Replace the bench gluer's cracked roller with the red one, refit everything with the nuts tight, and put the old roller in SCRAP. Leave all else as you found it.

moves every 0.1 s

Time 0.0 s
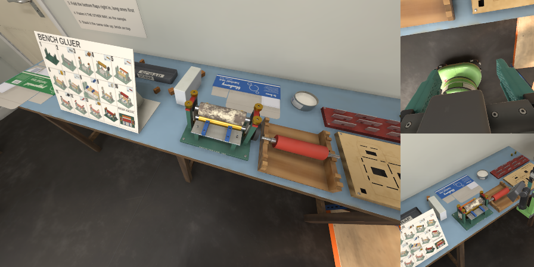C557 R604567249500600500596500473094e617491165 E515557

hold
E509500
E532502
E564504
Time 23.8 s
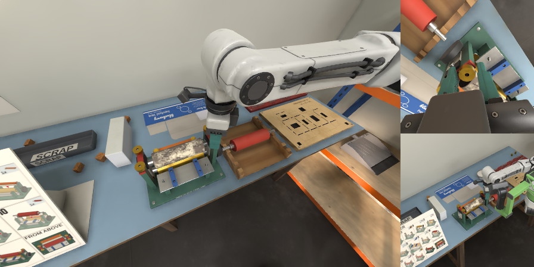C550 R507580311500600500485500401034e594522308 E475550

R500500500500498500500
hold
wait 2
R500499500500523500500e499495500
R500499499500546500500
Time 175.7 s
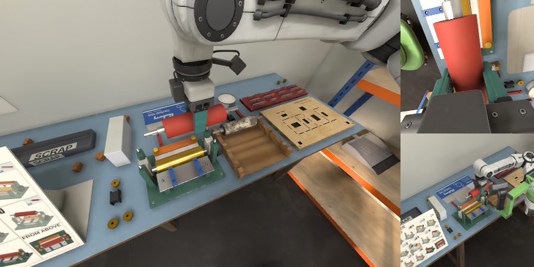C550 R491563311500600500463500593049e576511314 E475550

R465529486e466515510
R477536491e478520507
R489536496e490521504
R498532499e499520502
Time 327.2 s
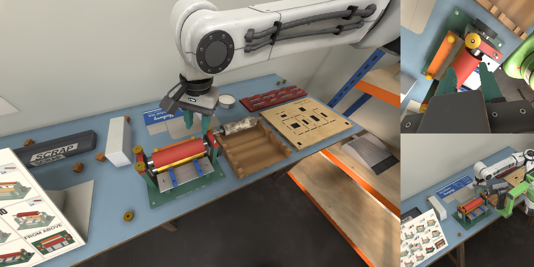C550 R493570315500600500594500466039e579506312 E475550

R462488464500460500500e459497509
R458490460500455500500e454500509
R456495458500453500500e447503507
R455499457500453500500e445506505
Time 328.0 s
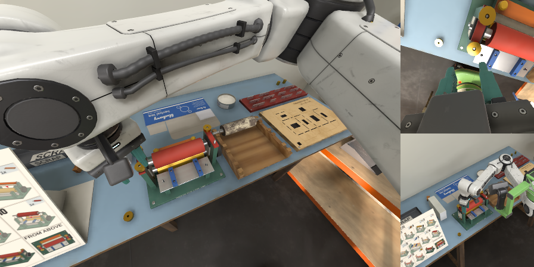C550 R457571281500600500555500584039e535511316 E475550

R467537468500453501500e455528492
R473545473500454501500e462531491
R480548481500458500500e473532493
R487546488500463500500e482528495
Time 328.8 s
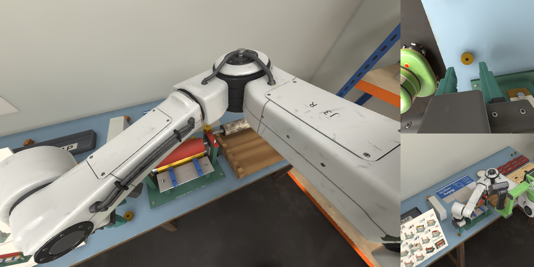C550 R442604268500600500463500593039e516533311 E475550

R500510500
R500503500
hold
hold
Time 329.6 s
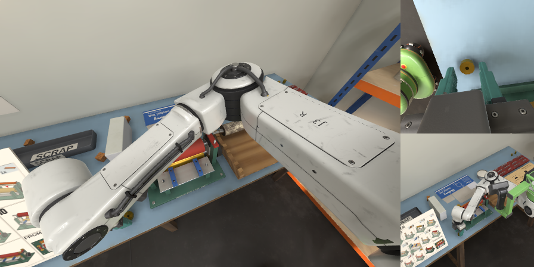C550 R442612268500600500462500592039e515537311 E475550

R501516500
R501512500
R500506500
hold
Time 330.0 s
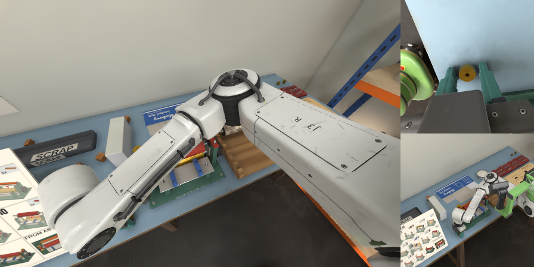C550 R442617268500600500462500592039e515540310 E475550

hold
R500499500500499500461
hold
hold
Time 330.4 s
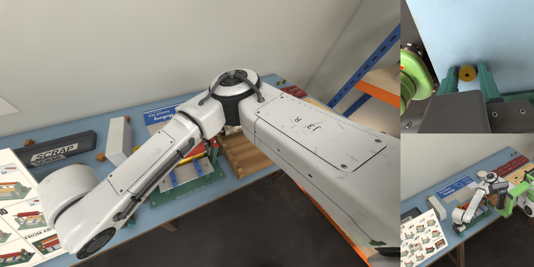C550 R442617268500600500461500592031e515540310 E475550

hold
hold
hold
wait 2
R500491500
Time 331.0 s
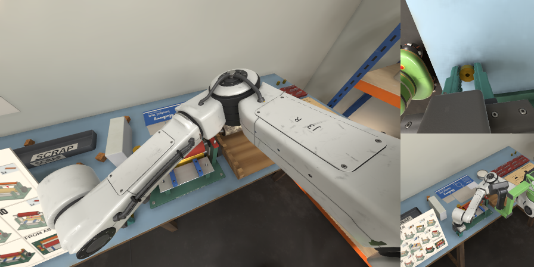C550 R442617268500600500461500592024e515540310 E475550

R501482500500498500500
R501473500500494500500
R503468501500488500500
R506460503500479500500e507470505
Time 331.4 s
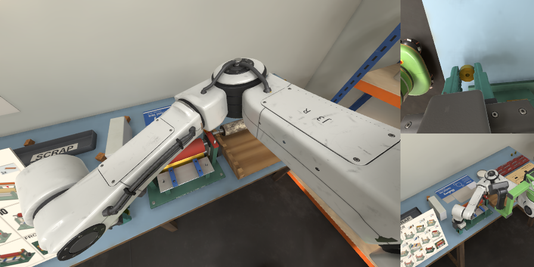C550 R443607268500600500453500588024e516534311 E475550

R509455506500470500500
R516451511500462500500
R523450515500456499500
R530454520500454499500e537470509
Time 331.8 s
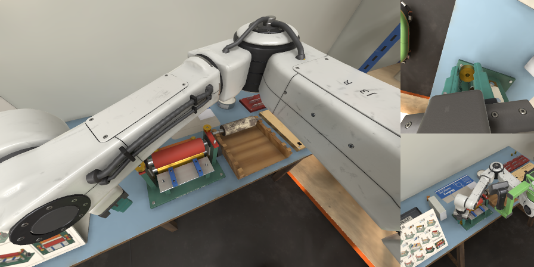C550 R449586272500600500414500552024e524520314 E475550

R535459523500454500500
R540466527500454500500
R543473529500454499500
R546480531500454499500e556499504
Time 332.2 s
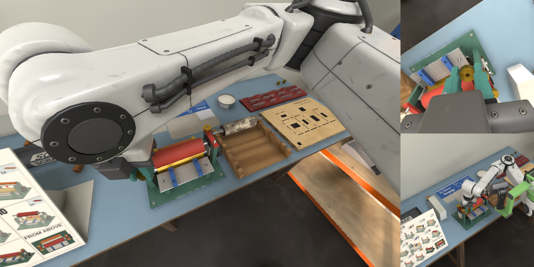C550 R466571283500600500401500487024e545514317 E475550

R547485532500454499500e558502501
R548491533500454500500e557508497
R548497533500455500500e557514494
R547501531500457499500e553518492
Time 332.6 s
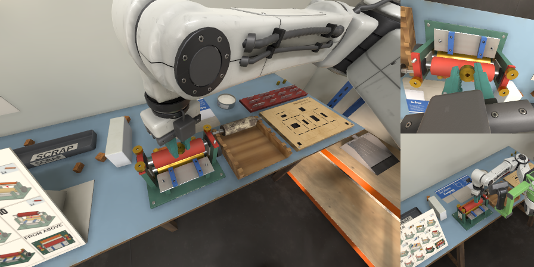C550 R486567297500600500431500428024e570517316 E475550

R542505528500460499500e545519490
R535508524500467500500e537516489
R529510520500475500500
R523511515501483500500
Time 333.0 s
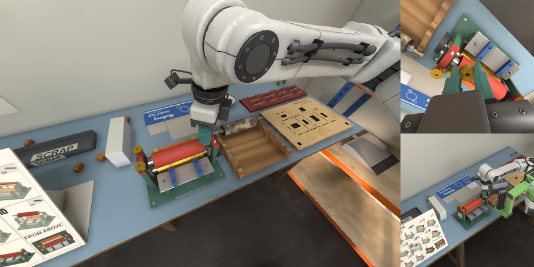C550 R502570307500600500472499404024e587525311 E475550

R518513512501489500500
R511514508500494500500
R506514504500497499500
R502509501
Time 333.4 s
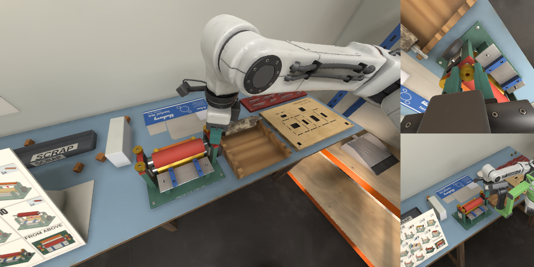C550 R508576311500600500483500401024e593530309 E475550

R500503500500499500500
hold
hold
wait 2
R500501500
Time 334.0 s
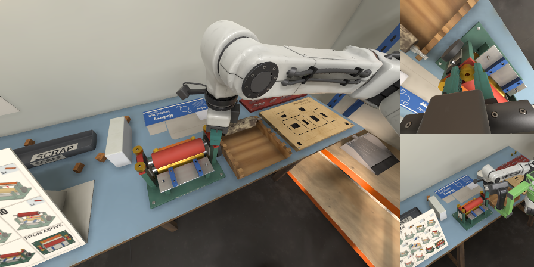C550 R508577311500600500484500401024e593531309 E475550

R500503500
R500504499
R501505499
R501505500
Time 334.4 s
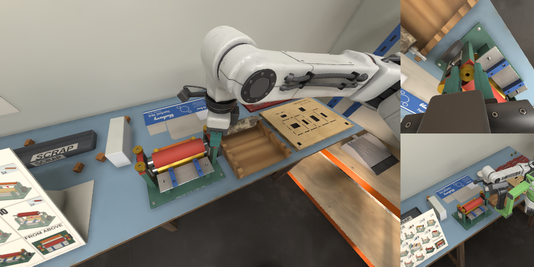C550 R508579311500600500484500401024e593532309 E475550

R500503500
hold
hold
R501501499500523500500e502497499
R501501499500547500500
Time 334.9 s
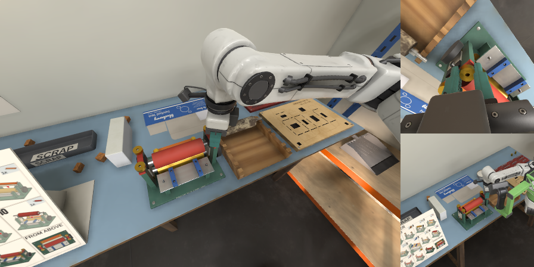C550 R508580311500600500472500404024e593533309 E475550

R501502499500557500500
R500502499500557500500e500497501
R500502499500557500500
R500502499500558500500
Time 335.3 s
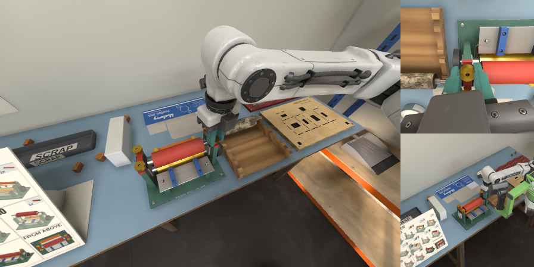C550 R507579311500600500411500455024e593530309 E475550

R501502499500558500500
R501502499500557500500e502496499
R501502499500557500500
R500502499500558500500
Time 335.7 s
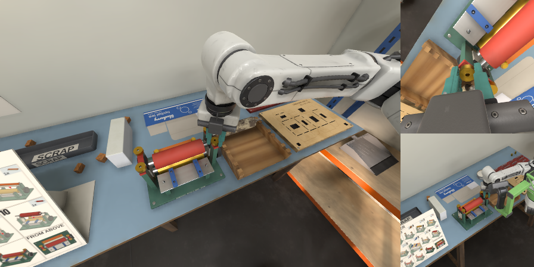C550 R508581311500600500407500536024e593531309 E475550

R500502499499558500500e501497500
R500502499499557500500
R500502499500557500500
R500502499500558500500
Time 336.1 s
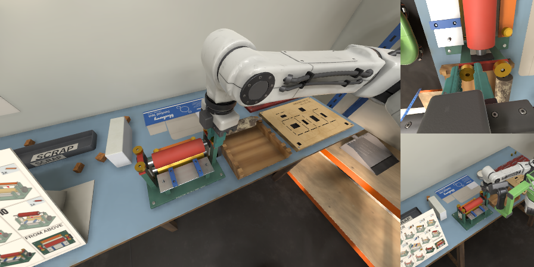C550 R508580311500600500464500593024e593529309 E475550

R500502499500558500500e501496501
R500502499500557500500
R500502499500557500500
R500502499500558500500e500497500
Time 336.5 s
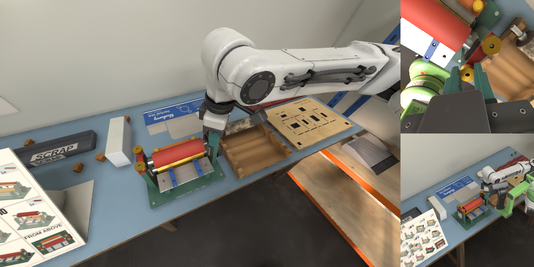C550 R508580311500600500545500589024e593527309 E475550

R500502499500558500500
R500502500500557500500
R500501500500557500500e500496500
R500501500500558500500
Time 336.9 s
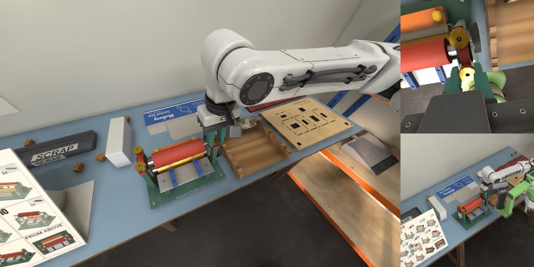C550 R508580311500600500596500526024e593526309 E475550

R500501500500558500500e501495499
R500501500500557500510
R500501500501557500500
R500501500501553500500
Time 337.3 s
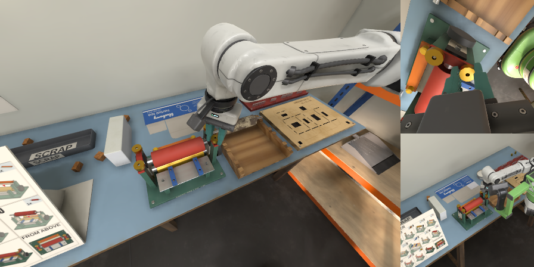C550 R508578311500600500584500445024e594522308 E475550

R500501500500534500500
hold
hold
hold
hold
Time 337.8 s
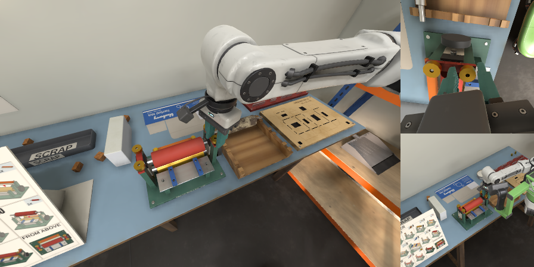C550 R508579311500600500564500423034e594522308 E475550

hold
R500500499500477500500
R500500499500454500500
R500500500500444500500e502506500
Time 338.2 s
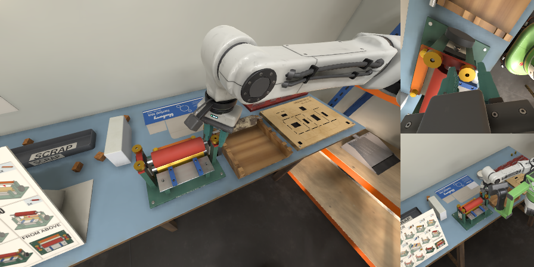C550 R508579311500600500590500457034e594523308 E475550

R500500500500444500500
R500500500500444500500
R500500500500443500500e500504500
R501499500500443500500
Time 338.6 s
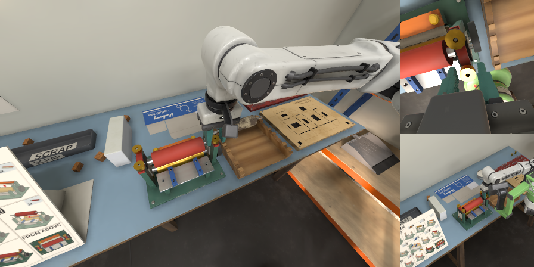C550 R508579311500600500593500538034e594526308 E475550

R501499500500443500500
R500500500500443500500e499504501
R499500500500443500500
R500500499500444500500
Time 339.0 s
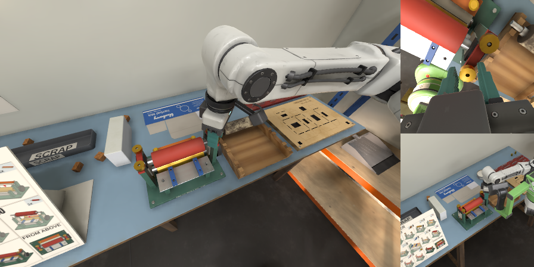C550 R508579311499600500534500594034e594528308 E475550

R500500499500444500500e499502501
R500500500500443500500
R500499500500443500500
R500499500500444500500e499503500
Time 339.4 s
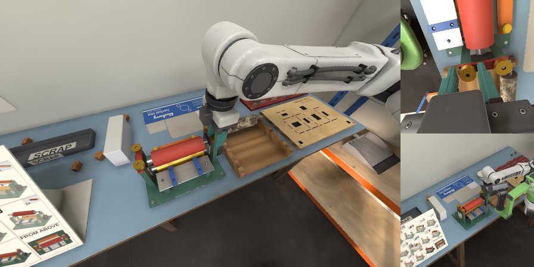C550 R508578311500600499454500589034e593529309 E475550

R500500500500444500500
R500500500501443500500
R500501500500443500500
R500499500500443500500
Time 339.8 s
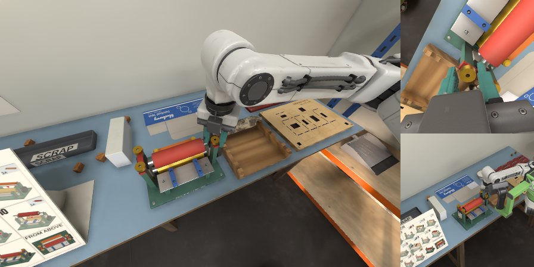C550 R508580311500600499403500525034e593533309 E475550

R500500500500443500500e500502501
R500500500500443500500
R500499500500444500500e501501500
R500498500500444500500e502484500
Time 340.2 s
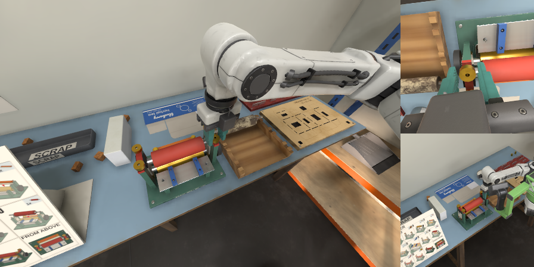C550 R508579311500600500416500446034e593532309 E475550

R501500499500443500500e504483499
R500500499500443500500
R500499500500447500466
R500501500500465500500
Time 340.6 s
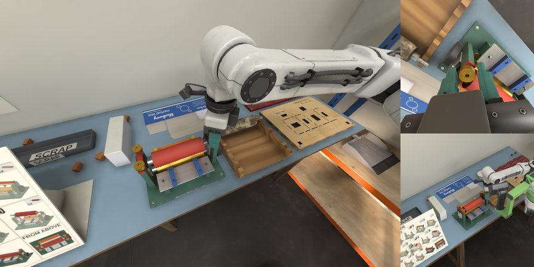C550 R508579311500600500479500402034e593529309 E475550

R500500500500489500500e501499500
R500500500500520500500
R500500499500544500500
R500500499500555500500e501494501
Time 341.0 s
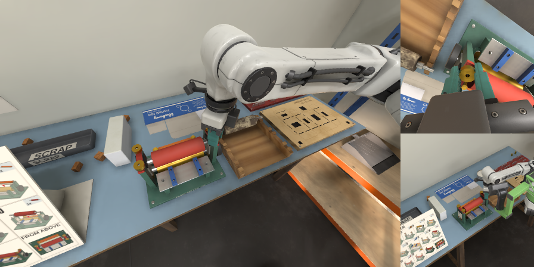C550 R508579311500600500445500416025e593528309 E475550

R500500500500557500500
R500500500500557500500
R500500500500557500500e500495500
R500500500500557500500
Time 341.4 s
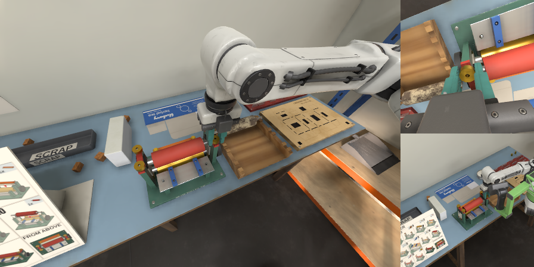C550 R508580311500600500401500485025e593527309 E475550

R500500500500557500500
R500500500500557500500e502494499
R500500500500557500500
R500500500500557500500
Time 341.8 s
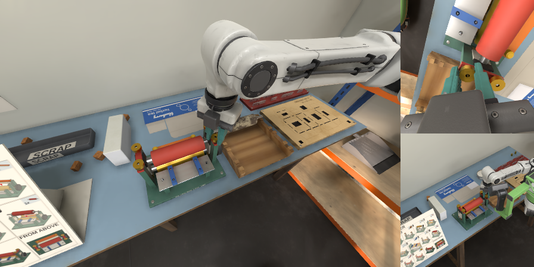C550 R508577311500600499423500563025e593523308 E475550

R500500500501557500500
R501500500500557500500
R501500500500556500500e502492499
R501500499500556500500
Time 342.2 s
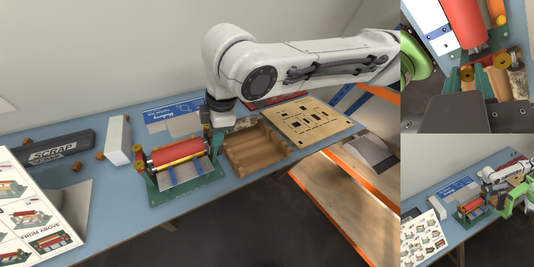C550 R508579311499600500494500600025e594522308 E475550

R501500499500557499500
R501500499500557499500
R501500499500557500500e500493499
R501500499500557500500
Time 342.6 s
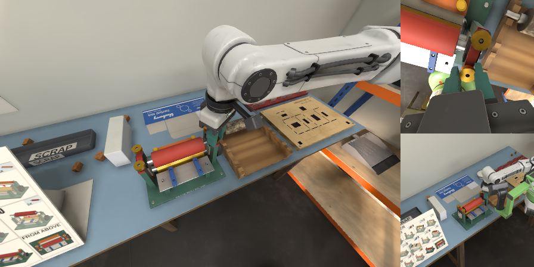C550 R508579311499600500571500571025e594520308 E475550

R501500499500557499500
R501500499500557500500e500492499
R500500499500557500500
R501500499500557500500
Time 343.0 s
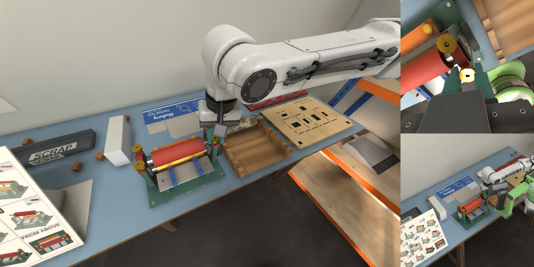C550 R508579311500600501600500495025e594517308 E475550

R500500499499556500510e498494500
R500500499499556500509
R500500499500553500500
R500500499500534500500
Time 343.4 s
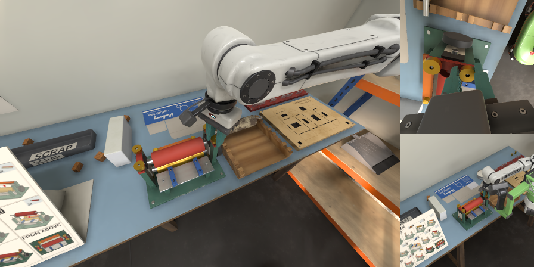C550 R508579311500600500568500427025e593515308 E475550

R500500499500513500500
hold
hold
hold
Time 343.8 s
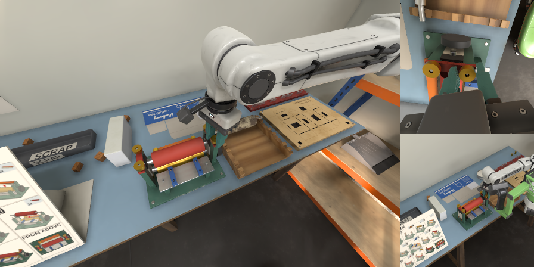C550 R508579311500600500564500423034e593515308 E475550

hold
hold
R500500500500477500500e499499500
R500500500500454500500
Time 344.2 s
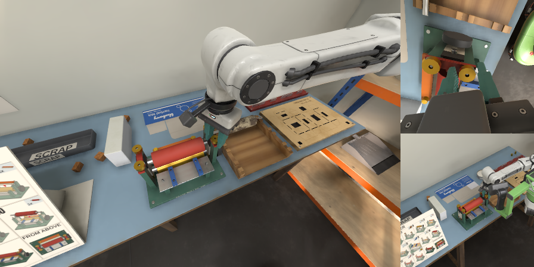C550 R508579311500600500580500440034e593515308 E475550

R500499500500444500500
R501499500500443500500
R500500500500443500500e502504500
R500500500500444500500
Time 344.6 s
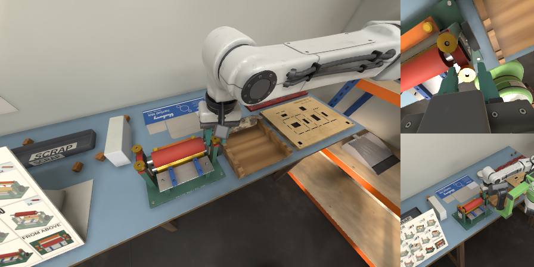C550 R508579311500600500598500518034e594518308 E475550

R500499500500444500500
R500499500500443500500
R500500500500443500500e498505501
R500500500500444499500
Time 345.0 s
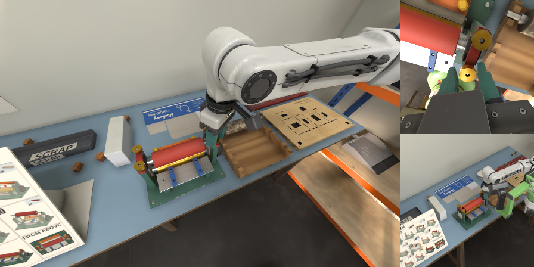C550 R508580311500600500553500585034e594521308 E475550

R500500500500444500500
R500500500500443500500e501504500
R500500500500443500500
R500499499500443500500
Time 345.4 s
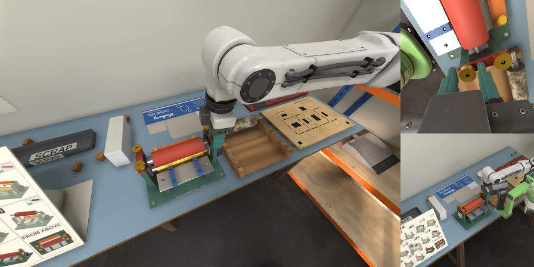C550 R508579311500600499473501596034e594522308 E475550

R500499500500444500500e501503500
R500500500500444500500
R500500500500444500500
R500499500500443500500e499505501
